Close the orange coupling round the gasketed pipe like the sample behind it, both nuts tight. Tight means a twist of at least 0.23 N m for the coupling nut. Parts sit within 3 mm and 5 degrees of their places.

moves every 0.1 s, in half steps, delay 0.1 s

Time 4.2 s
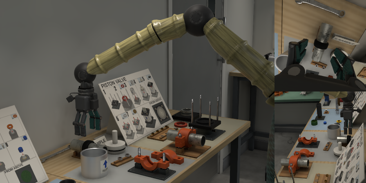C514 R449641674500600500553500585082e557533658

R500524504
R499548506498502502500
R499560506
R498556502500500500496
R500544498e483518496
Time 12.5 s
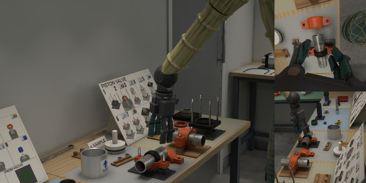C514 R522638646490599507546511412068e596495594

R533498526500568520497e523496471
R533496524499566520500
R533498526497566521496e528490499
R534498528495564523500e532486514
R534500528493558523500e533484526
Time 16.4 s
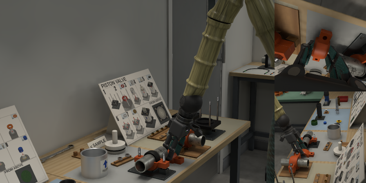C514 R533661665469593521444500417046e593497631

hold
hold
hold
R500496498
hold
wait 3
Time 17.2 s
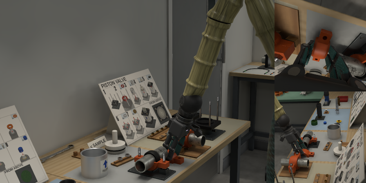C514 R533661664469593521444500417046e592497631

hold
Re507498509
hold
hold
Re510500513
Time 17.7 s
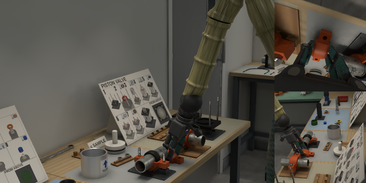C514 R533661665469593521444500417046e593497632

hold
Re510498515
hold
Re510500519
hold
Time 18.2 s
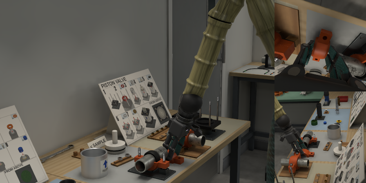C514 R533661664469593521444500417046e594497635

Re515500524
hold
Re518502530
Re522504544
Re522504546
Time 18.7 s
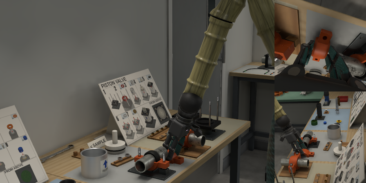C514 R533661664469593521444501417046e598498642

Re524506549
Re527510553
Re527512555
Re530516561
Re532518565
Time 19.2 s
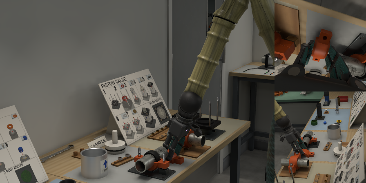C514 R533661664469593521444500417046e604500656

Re532522566
Re531526569
Re531528569
Re531532567
Re531534567
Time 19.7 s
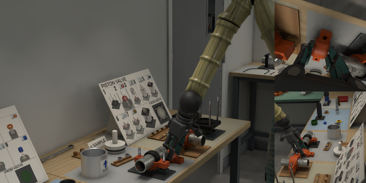C514 R533661665469593521444500417046e612507674

Re530538565
Re528540563
R502498500e528542561
Re526546561
Re526548559
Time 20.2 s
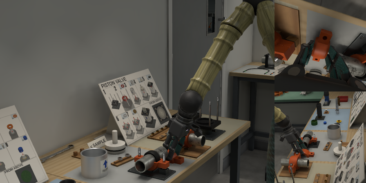C514 R533661665469593521444500417046e619517691

Re523548556
Re523552554
Re523554552
Re522554550
Re518556546
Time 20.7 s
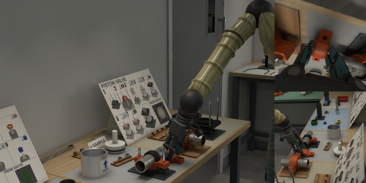C514 R533661665469593521444500417046e625531707

Re518556544
Re517556542
Re515558540
Re515558536
Re514556532
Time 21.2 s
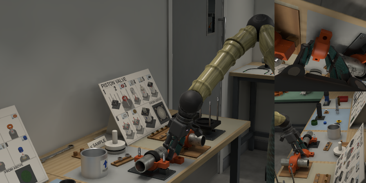C514 R533661665469593521444500417046e630546719

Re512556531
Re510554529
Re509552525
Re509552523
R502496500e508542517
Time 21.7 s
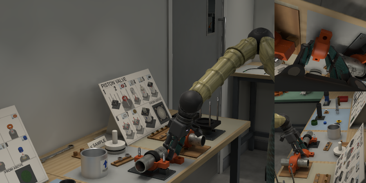C514 R533661665469593521444500417046e633561727

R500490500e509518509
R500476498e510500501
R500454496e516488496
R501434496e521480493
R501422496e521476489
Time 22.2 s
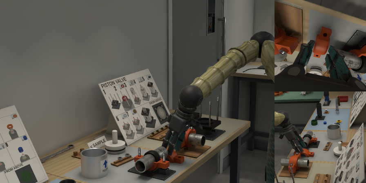C514 R533655664469593521444500417047e636566729

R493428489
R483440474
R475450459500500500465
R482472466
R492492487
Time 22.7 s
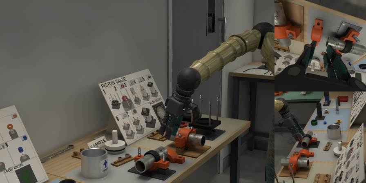C514 R529638658468592521444500417026e635556724

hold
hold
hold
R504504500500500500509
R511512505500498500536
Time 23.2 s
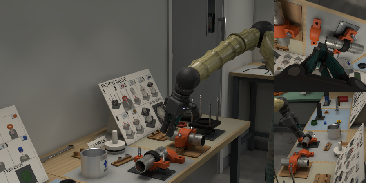C514 R529638658468592521444500417000e634554723

R524524513500496500500
R534532516500494500540
R536534516500494500522
R530530514500494498513
R517520510
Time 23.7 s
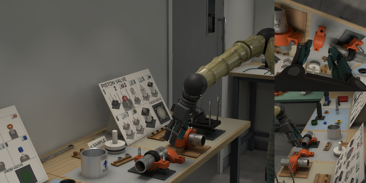C514 R536645661468593519448500415061e641562728

R507510505
R502504500
hold
hold
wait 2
R496514502500500500494
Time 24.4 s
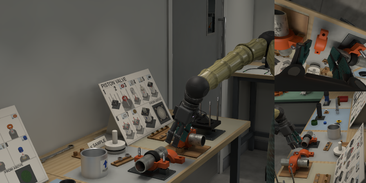C514 R538648663468593519449500414062e644565729

R493530505500498500491
R489540505
R489542507
R489536505
R491528505
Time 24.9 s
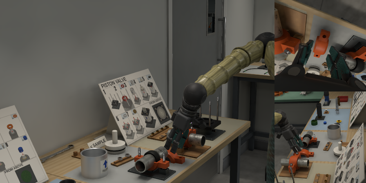C514 R536656664468593519450500414053e640567730

R492522503
R494518503
R496510500
hold
hold
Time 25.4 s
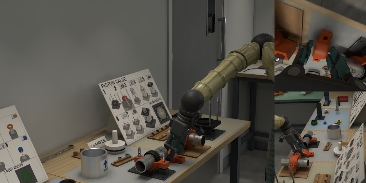C514 R534661665468593519450500414053e637568730

R500498500500500502460
R500498500500500502460
R502500498500500500460
R502500498500500498490
R500500498500500500490
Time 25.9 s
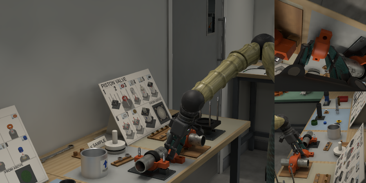C514 R533661665467593519450500414046e637568730

R500500498500500500490e500506502
hold
hold
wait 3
R500494500
R500484500
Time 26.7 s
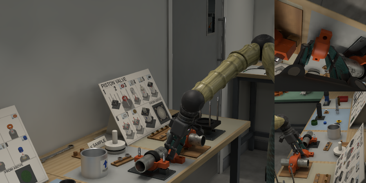C514 R534661665467593519450500414046e637569730

R500464498
R500442498
R499422494
R497416490
R487426479
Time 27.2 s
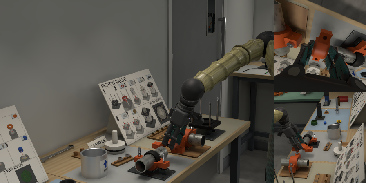C514 R534648665468593518450500414046e641566729

R475440465e469454478
R465452444500502500500
R457460429500504500500
R452460421
R454462421500502500500
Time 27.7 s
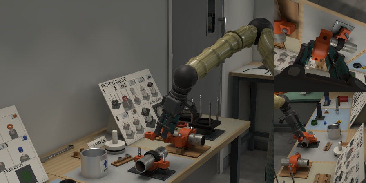C514 R525635651469593519448500415046e630550721

R461468432
R469476447
R478494467
R488514481500502502500
R495526493
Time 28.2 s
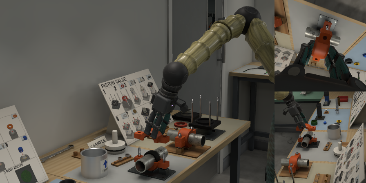C514 R516631637469593520447500415046e613538709

R500526498e487514506
R502518498e491514507
R502510500e494506503
R502502498e498500500
R502498498e502498500
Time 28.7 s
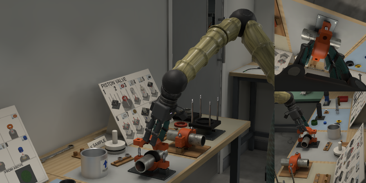C514 R515637636469593520446500416046e609540709

hold
hold
hold
R502498498
R503502496
R503506496500498502500
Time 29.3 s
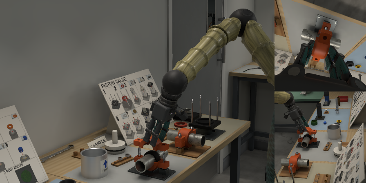C514 R516637636469593520446500416046e609540709

R501506496
R502506498
R502506498
R502506498
R502508498
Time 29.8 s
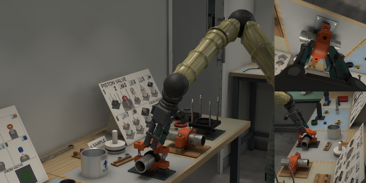C514 R516640636468593519447500415046e608541709

R502508498
R500506500
R500506500
R502506498
R502506498
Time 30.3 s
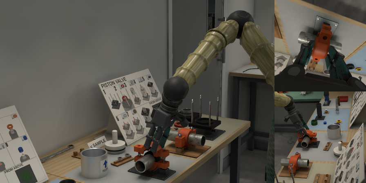C514 R516643636468593519447500415046e606542709

R502506498
R500506498
R500506500
R502508500
R502508498
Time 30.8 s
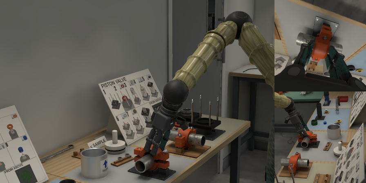C514 R516646636468593519447500415046e605542709

R502506498
R500506498
R500506500
R500506500
R500496498
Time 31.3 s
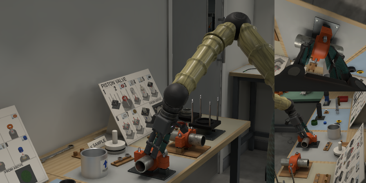C514 R516648636468593520447500415046e603543709

hold
R500496500
hold
hold
hold
R500500500500500500512
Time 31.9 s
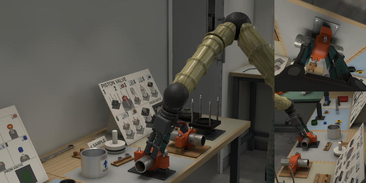C514 R516648636468593519447500415046e603543709

hold
hold
hold
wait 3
R504494498
R505486495
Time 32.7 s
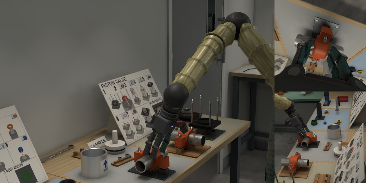C514 R516648636468593519447500415058e603543709

R509472493
R511462493
R508458499500502498500
R499456508498502496496
R481466525495506495500
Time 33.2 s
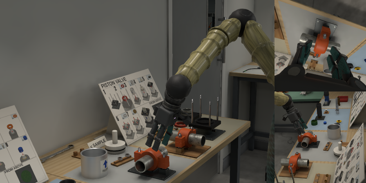C514 R518639635469593519447500415058e608540709

R465478541491510495494
R451492559487516492500
R440500572485522490496
R433506577484526488500
R431508577484526484497
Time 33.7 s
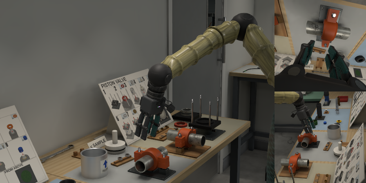C514 R506636650479597512435495425046e611545713

R435508577486526482500
R440510572488524481497
R449516561490518483500
R458524550492514487500
R470536534495510493500
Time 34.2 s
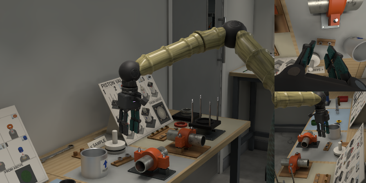C514 R490639669498600501420499441039e601552714

R482546520500506496500
R491546509
R496540502
R500526498
R502514498
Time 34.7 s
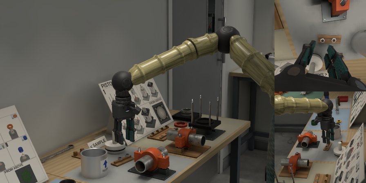C514 R486651674501600500417501444039e594557714

hold
hold
hold
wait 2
R500516496498498500491
R499534494498498500488
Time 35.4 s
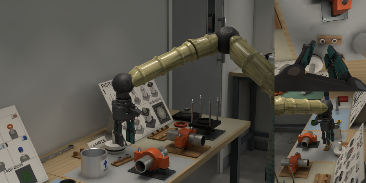C514 R486652673500600500417500444039e594558714

R500540496
R500534496
R500528496
R500520498
hold
